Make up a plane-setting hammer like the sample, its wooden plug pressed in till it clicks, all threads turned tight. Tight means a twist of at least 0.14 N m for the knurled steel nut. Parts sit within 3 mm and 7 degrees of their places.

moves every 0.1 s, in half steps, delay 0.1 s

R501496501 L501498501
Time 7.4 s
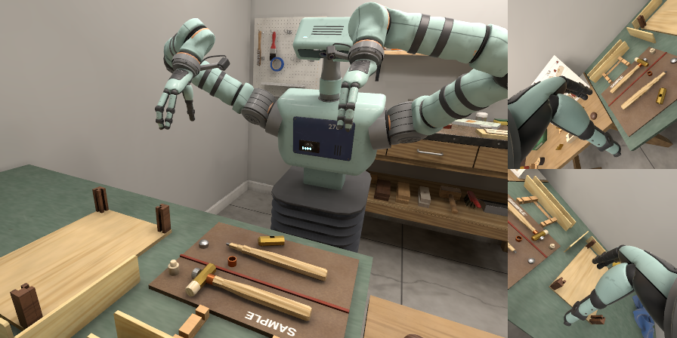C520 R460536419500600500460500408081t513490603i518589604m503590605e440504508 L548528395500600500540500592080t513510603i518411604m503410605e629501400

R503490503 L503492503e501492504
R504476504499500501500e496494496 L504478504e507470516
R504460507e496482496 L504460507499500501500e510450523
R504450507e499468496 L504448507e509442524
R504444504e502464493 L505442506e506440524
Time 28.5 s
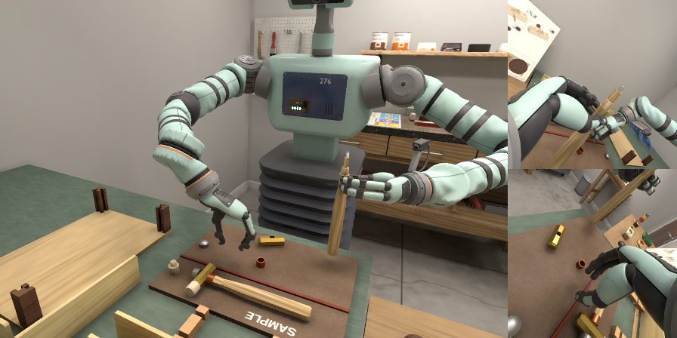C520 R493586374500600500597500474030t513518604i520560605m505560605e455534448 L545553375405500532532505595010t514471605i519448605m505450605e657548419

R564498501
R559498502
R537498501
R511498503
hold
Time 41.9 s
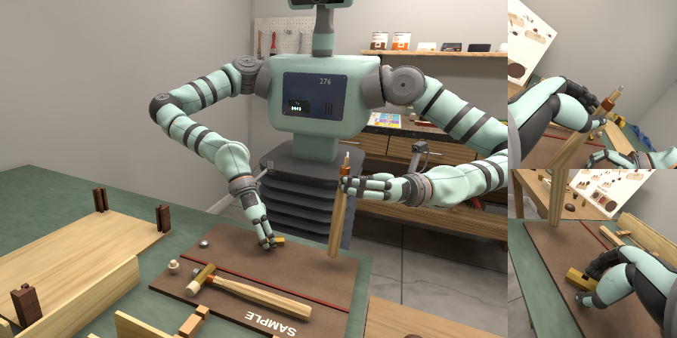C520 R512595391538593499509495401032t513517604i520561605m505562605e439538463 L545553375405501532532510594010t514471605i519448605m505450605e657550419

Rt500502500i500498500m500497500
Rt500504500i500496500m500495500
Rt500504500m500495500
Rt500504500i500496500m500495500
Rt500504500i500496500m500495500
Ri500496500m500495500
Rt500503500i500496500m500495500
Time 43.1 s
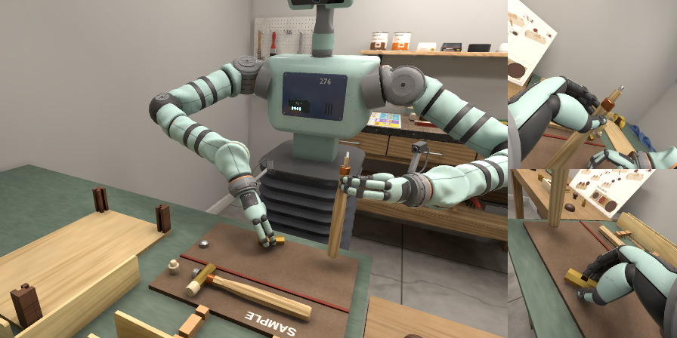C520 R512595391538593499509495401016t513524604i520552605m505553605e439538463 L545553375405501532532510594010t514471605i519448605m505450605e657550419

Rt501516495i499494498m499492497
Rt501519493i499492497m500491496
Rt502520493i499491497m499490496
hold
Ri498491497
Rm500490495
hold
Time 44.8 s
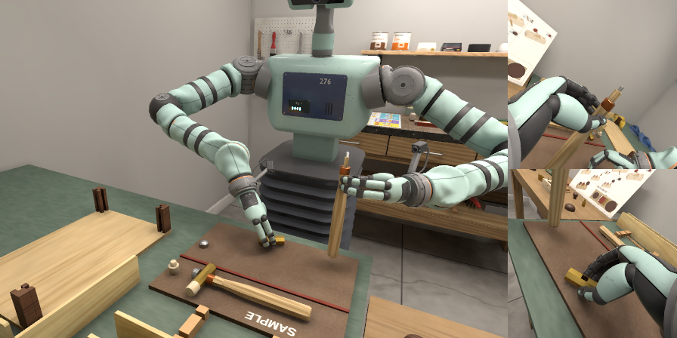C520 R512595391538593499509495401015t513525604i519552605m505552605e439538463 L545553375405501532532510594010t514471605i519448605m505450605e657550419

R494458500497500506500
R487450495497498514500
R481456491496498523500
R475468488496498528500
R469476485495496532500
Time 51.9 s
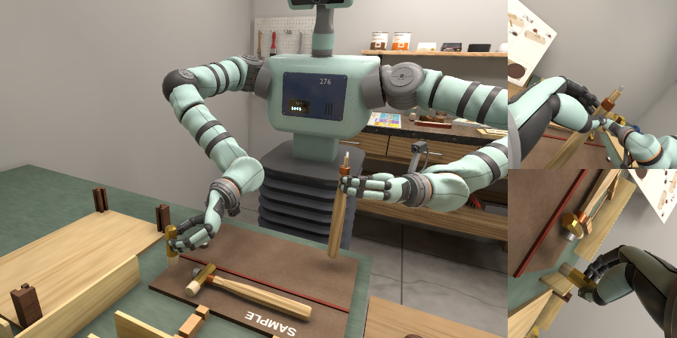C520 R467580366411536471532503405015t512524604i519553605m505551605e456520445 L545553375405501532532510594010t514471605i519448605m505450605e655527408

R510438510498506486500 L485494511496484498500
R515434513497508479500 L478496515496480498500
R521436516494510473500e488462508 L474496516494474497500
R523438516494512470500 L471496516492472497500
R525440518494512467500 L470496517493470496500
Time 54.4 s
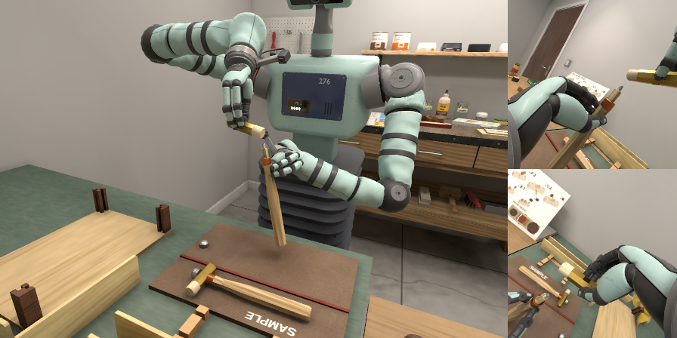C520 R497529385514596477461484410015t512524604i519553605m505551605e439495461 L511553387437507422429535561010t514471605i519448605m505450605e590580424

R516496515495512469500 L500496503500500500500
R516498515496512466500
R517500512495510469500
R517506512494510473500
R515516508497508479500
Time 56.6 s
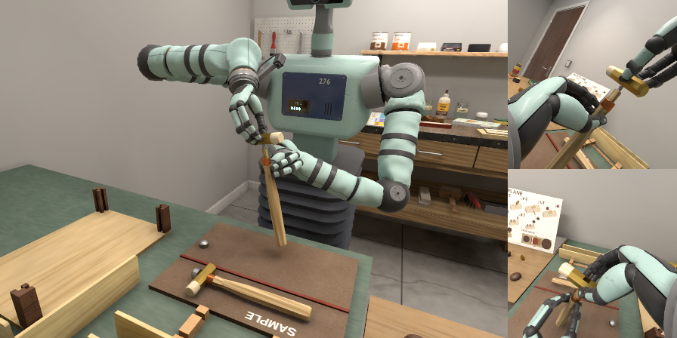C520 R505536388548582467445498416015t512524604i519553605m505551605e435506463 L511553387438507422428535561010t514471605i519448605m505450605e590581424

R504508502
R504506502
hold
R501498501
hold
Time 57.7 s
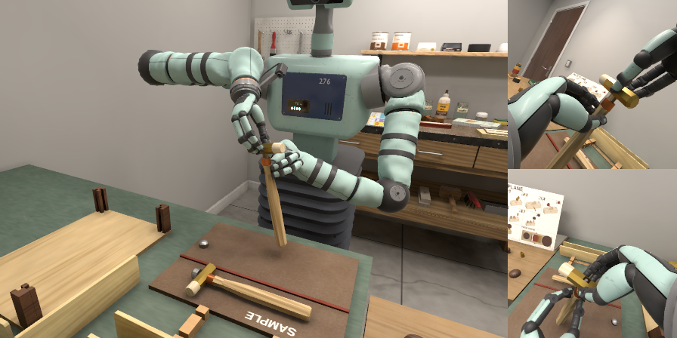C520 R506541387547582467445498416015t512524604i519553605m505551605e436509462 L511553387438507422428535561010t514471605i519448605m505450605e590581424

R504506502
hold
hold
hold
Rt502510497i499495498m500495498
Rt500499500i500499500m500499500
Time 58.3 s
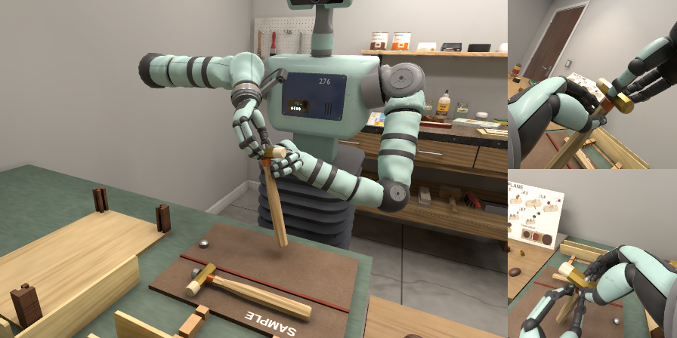C520 R507543387547582467445498416015t512524604i519553605m505551605e436511461 L511553387438507422428535561010t514472605i519448605m505450605e591581424

Ri500501500m500501500
Rt500499500i500502500m500502500
Rt500499500i500503500m500503500
Rt500498500i500503500m500503500
Rt501494500i500507500m500508500
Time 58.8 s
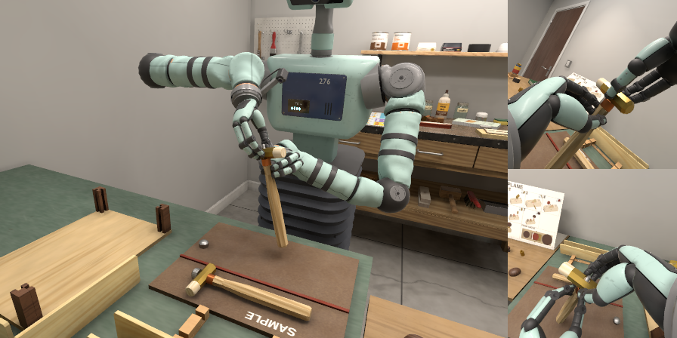C520 R507543387547582467445498416020t512522604i519555605m506554605e436511461 L511553387438507422428535561010t514471605i519448605m505450605e590581424

Rt501495500i500505500
hold
hold
R501494501
R500486503
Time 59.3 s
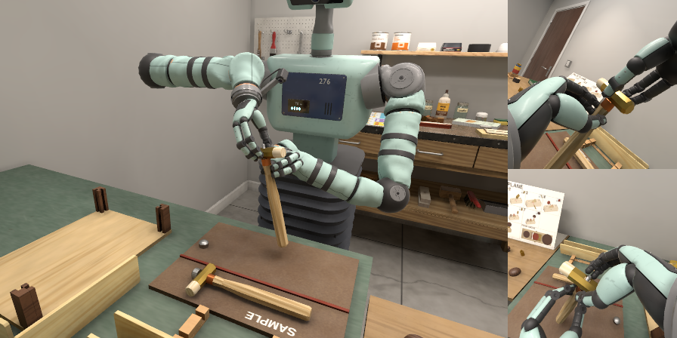C520 R507543387547582467445498416032t512517604i520561605m506561605e436511461 L511553387438507422428535561010t514471605i519448605m505450605e590581424

R498480504
R496476504501498501500
R496472504
R493466504500496503500
R490470504498490504500 L504496502
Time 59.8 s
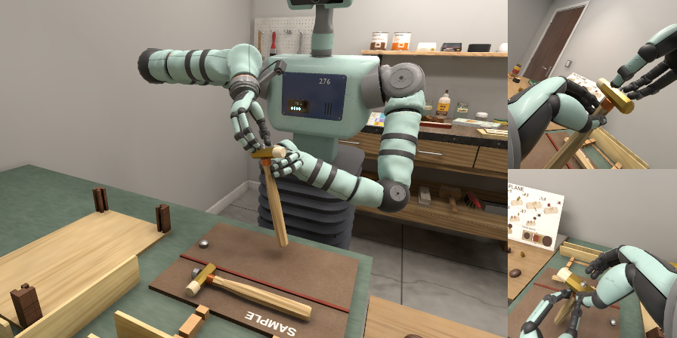C520 R506538388547582468446498416032t512517604i520561605m506561605e435507462 L511553387438507422428535561010t514471605i519448605m505450605e590581424

R491480503500486506500 L504496502500504500500
R491486503500484508500 L506496500501508501500
R490490501498482510500 L507496499501514501500
R490492501498480510500 L510496499503520500500
R490494501500480508500 L513496499504524502500
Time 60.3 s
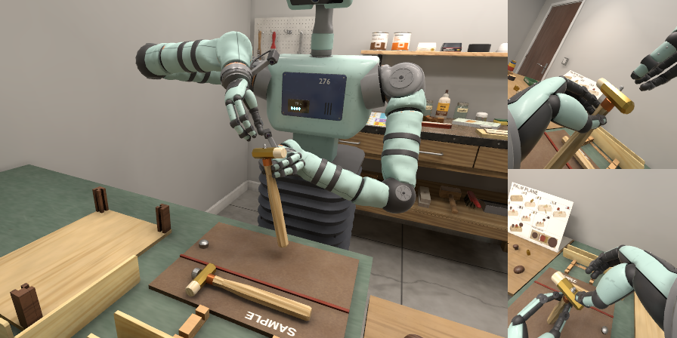C520 R502534388545585474458494409032t512517604i520561605m506561605e433505466 L512553387433508426432534565010t514471605i519448605m505450605e594579421

R493496501500478508500 L514496498506528503500
R493496501498478510500 L513496496504530502500e555452441
R490496501498480510500 L513496496504530502500
R490496501498480510500 L513494496504530502500
R490496501498478510500 L513494496504530502500
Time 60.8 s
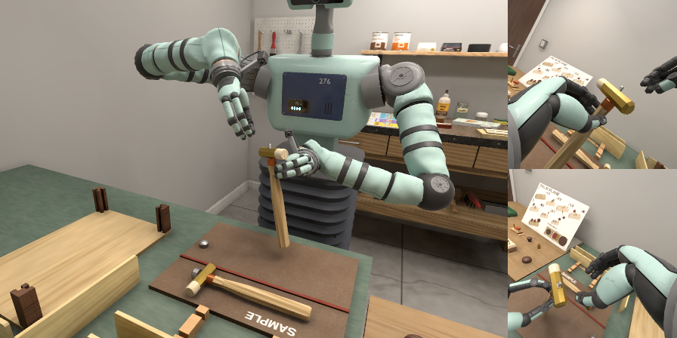C520 R499533388542589482478491403032t512517604i520561605m506561605e431506469 L514553387416509447452530582010t514472605i519448605m505450605e608569408

R491496503498478510500 L514496498504530502500
R490498501498480510500 L514496498504530502500
R490498501498480510500 L511496498504530502500
R489500502498478510500 L511494498504530502500
R490502504498478510500 L513496496504530502500
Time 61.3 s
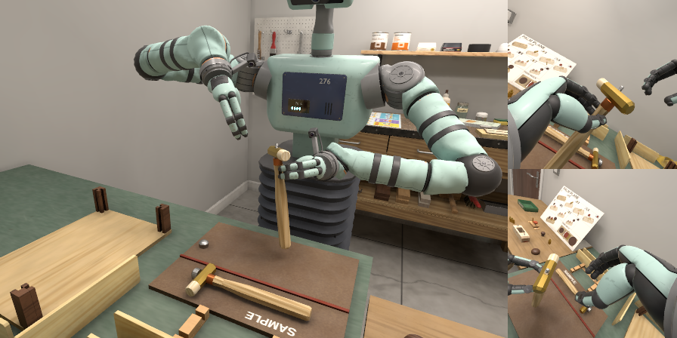C520 R496534388536593488499488401032t512517604i520561605m506561605e430506471 L517553386404509473477526594010t514472605i519448605m505450605e623555399

R489508502498480510500 L510496496504532502500
R487518501501480510500 L510496496504532502500
R486526502501480510500 L510496496504530502500
R486532502498478510500 L512496495504530502500
R486536502498478510500 L511496498504530502500
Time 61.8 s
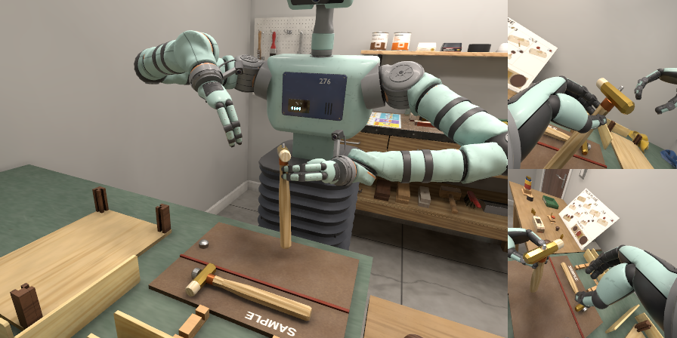C520 R492538388529596495521488403032t512517604i520561605m506561605e429510471 L519553386400508503505522598010t514472605i519448605m505450605e634542397

R484540504498480510500 L509496497504530502500
R484542504498480510500 L509496497504530502500
R484544504498478510500 L509496497506532503500
R484546504498478510500 L510494499506532503500e514512512
R484544504500480511500 L510498496504530502500
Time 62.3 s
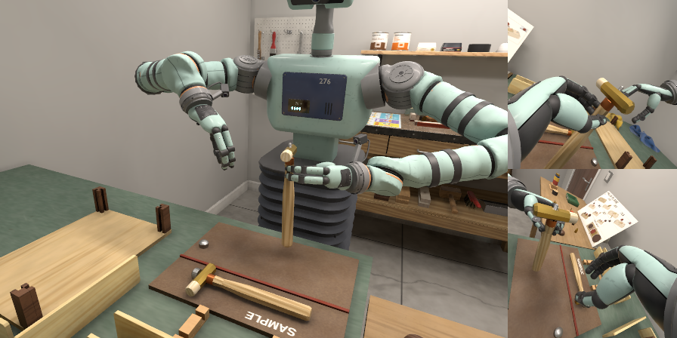C520 R487550388521598498541490410032t512517604i520561605m506561605e429517472 L522552386405505532533518593010t514471605i519448605m505450605e641539400

R483542502500480511500 L509498495506528500500
R486544502498480510500 L506498497506528500500
R483544502498480510500 L506496500504526502500
R483544502498478510500 L504496502504524502500
R484542504498478510500 L504496502503518500500
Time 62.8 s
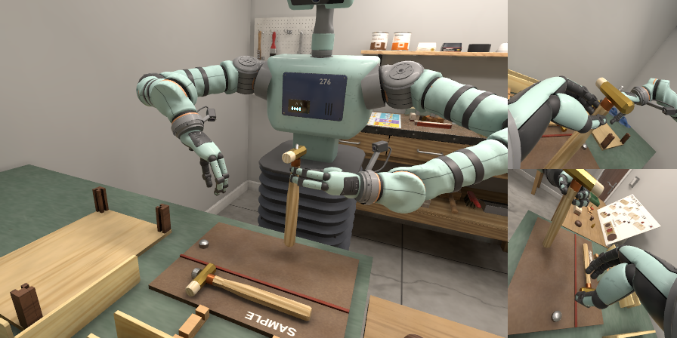C520 R482564388511599500559494420032t512517604i520561605m506561605e430525471 L524553385417502556556515582010t514472605i519448605m505450605e639530396

R486544505498480510500 L504496502501512499500
R487550504498480510500
R486562502498482510500 L501496504500502500500
R489560502500486508500
R494544503e509518495
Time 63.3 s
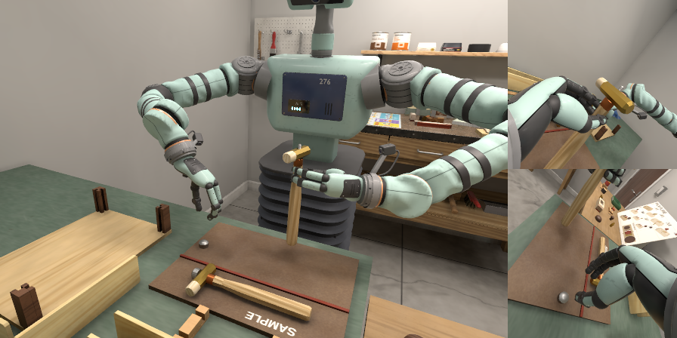C520 R478579389502600500575499433032t513517604i520561605m506561605e432533470 L525553385423501564564513576010t514471605i519448605m505450605e636525393

R498526504
R500508503499500501500
hold
hold
hold
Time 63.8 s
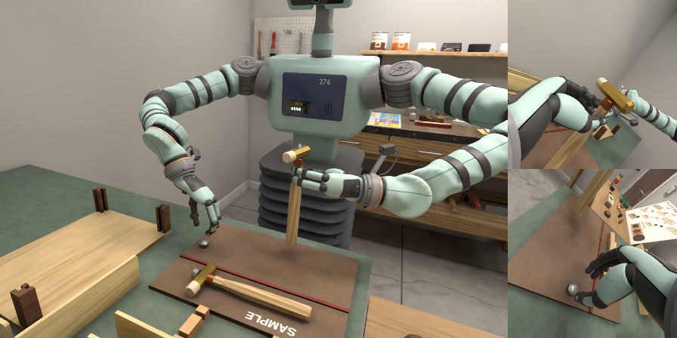C520 R477586389500600500577500436032t513517604i520561605m506561605e433536470 L525553385423501564564513576010t514471605i519448605m505450605e636525393

hold
L499496501
R500496503 L497496503
hold
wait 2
R500512503
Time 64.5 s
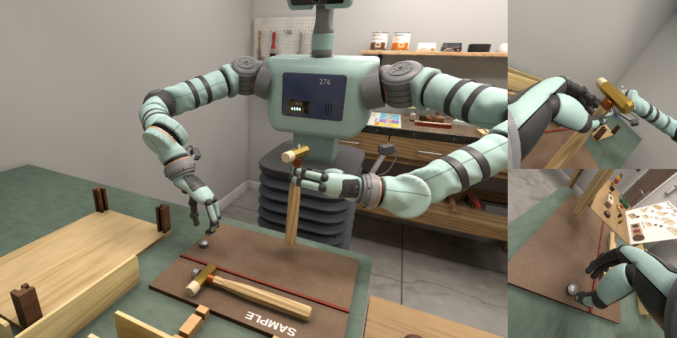C520 R477586389500600500577500436032t513517604i520561605m506561605e433536470 L525553385423501564564513576010t514471605i519448605m505450605e636525393

R500528503
R500534503
R500534503
R500526503
R500516503
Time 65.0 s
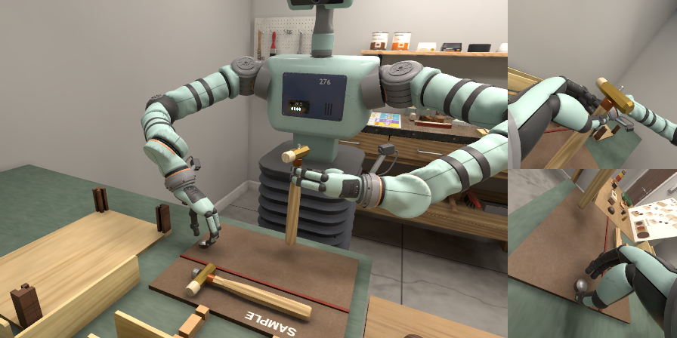C520 R477593389500600500577500436032t513517604i520561605m506561605e435540470 L525553385423501564564513576010t514471605i519448605m505450605e636525393

R500506503
hold
hold
Rt500503500i500498500m500497500
Rt500505500i500495500m500495500
Rt500505500m500495500
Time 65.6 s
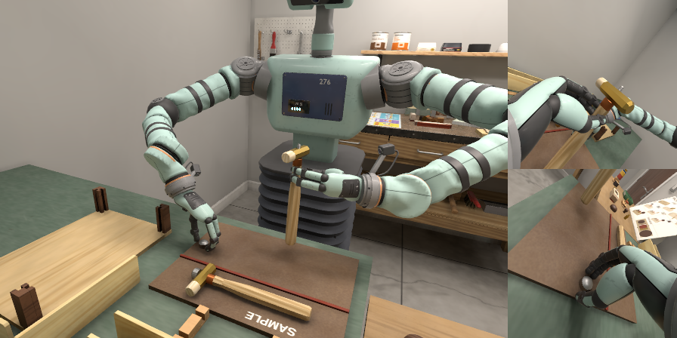C520 R476596389500600500577500436030t513518604i520560605m506560605e435541471 L525553385423501564564513576010t514471605i519448605m505450605e636525393

Rt500505500i500495500m500495500
Rt500504500i500495500m500495500
Rt500504500i500495500m500495500
Rt500504500i500495500m500495500
Rt500499500i500495500m500499500
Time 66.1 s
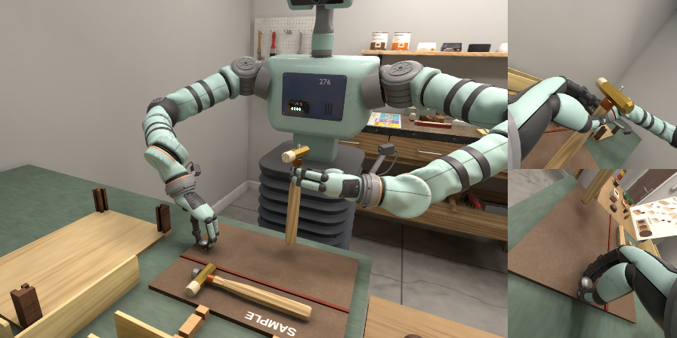C520 R477596389500600500577500436017t513524605i520553605m506553606e435541471 L525553385423501564564513576010t514471605i519448605m505450605e636525393

Rt500504499i500499499m500498499
Rt501508498i500498499m499497498
Rt501513496i499497498m499495497
hold
Rt501511497i499495498m500495498
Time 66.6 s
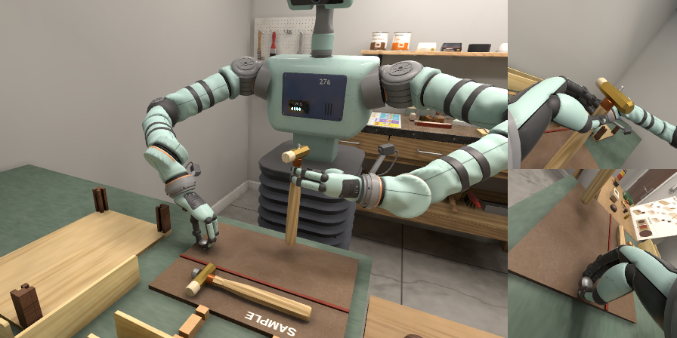C520 R476596389500600500577500436014t513525604i520552605m505552605e435541471 L525553385423501564564513576010t514471605i519448605m505450605e636525393

hold
hold
Rt501510498
hold
Rm500494498
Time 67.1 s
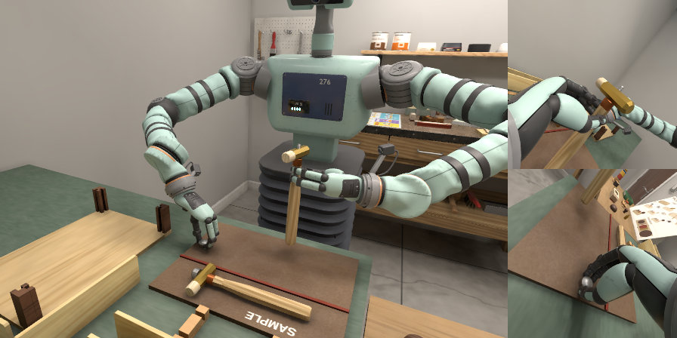C520 R476596389500600500577500436014t513525604i520552605m505552605e435541471 L525553385423501564564513576010t514471605i519448605m505450605e636525393

hold
hold
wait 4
R501482501 L501504504
R503464503500498500500 L501512504501500499500
R510440502500494500500 L500518506
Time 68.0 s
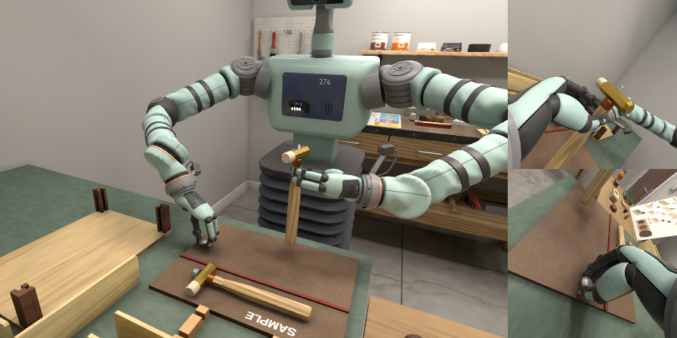C520 R477595389500600500577500436014t513525605i520552605m505552605e435541470 L525553385423501564564513576010t514471605i519448605m505450605e636526393

R518420502500490500500 L498520504503500500500
R533408500500484500500 L500514503
R543404499500478500500 L500508503
R548404499500474500500
R552404500500472500500 L503500503
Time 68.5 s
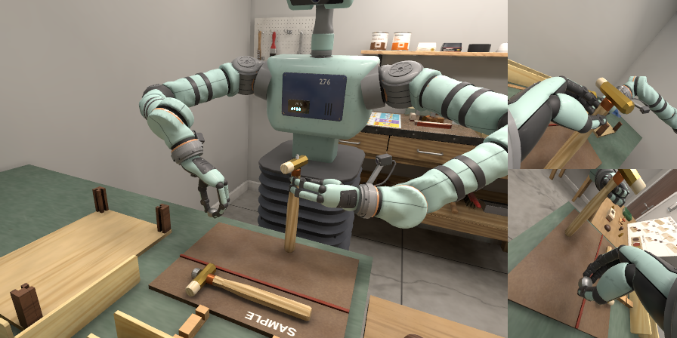C520 R483574388499600500584500446014t513525605i520552605m505552605e435530466 L525558385423500564564512576010t514471605i519448605m505450605e634529393

R554404499500472500500
R551404499500472500500
R551406499500472500500
R551410499500472500500
R550422498500470500500
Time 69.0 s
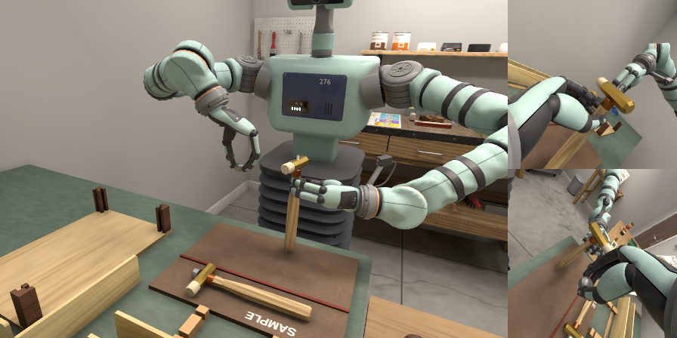C520 R497548388499600499595501470014t513525605i520552605m505552605e441517455 L525559386423500564564512576010t514471605i519448605m505450605e634529393

R548440499500470500500
R547464500500468500500
R547484500500464500500
R545494499499464501500
R544498500499464501500
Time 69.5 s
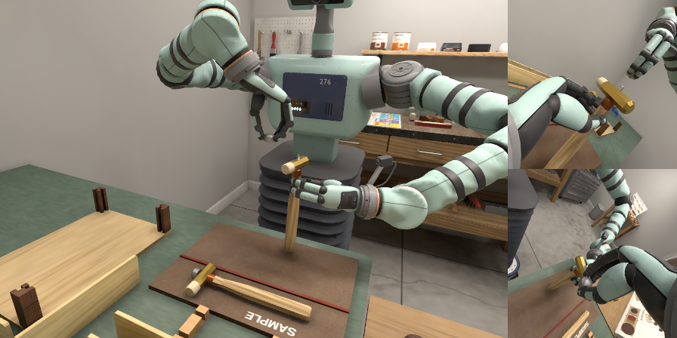C520 R511535387499600499600501501014t513525605i520552605m505552605e454509445 L525559385423500564564512576010t514471605i519448605m505450605e634529393

R542498502500466500500
R540502501499468501500
R531510501499474501500
R521518502500482500500
R508518503
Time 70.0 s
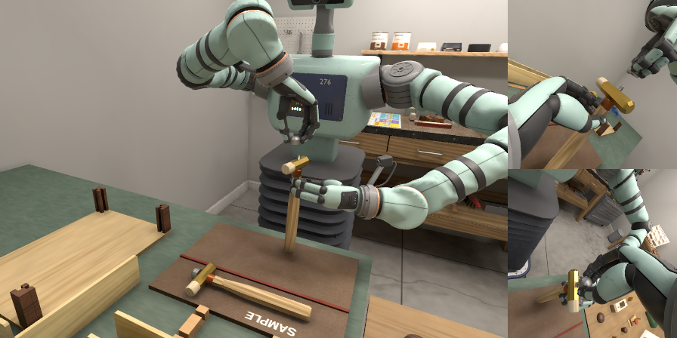C520 R522536386498600498595502532014t513525605i520552605m505552605e468508438 L525559385423500564564512576010t514471605i519448605m505450605e634529393

R500514503 L497498503
R498506504497500500500
hold
R500496503500500500500
hold
